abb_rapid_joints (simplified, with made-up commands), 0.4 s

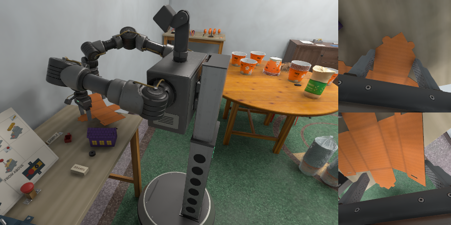R joints 107 1 -118 65 -71 38 88, 581 -63 128, -17 7 -98, 90 -39 -19, 110. L joints 101 7 -113 81 -70 14 51, 569 88 68, 0 0 -100, 92 -39 0, 77. Torso joints 675. Base. Camera -178 820 712, 26 -80 -54, -94 -33 4
T_ROB_R: MoveAbsJ [106.7,0.5,-118.3,65.4,-71.3,37.5,88.2], v10, fine, tool0;
T_ROB_R: g_MoveTo 110.0;
T_ROB_L: MoveAbsJ [101.1,6.9,-113.4,80.9,-70.1,14.4,51.0], v10, fine, tool0;
T_ROB_L: g_MoveTo 76.6;
Set_torso [674.9];
Set_base [0.0,0.0,0.0];

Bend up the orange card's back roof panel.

T_ROB_R: MoveAbsJ [112.0,3.1,-115.3,77.6,-69.6,37.5,98.0], v150, fine, tool0;
T_ROB_L: MoveAbsJ [101.1,6.9,-113.4,80.8,-70.2,14.4,51.2], v10, fine, tool0;
T_ROB_L: g_MoveTo 74.0;
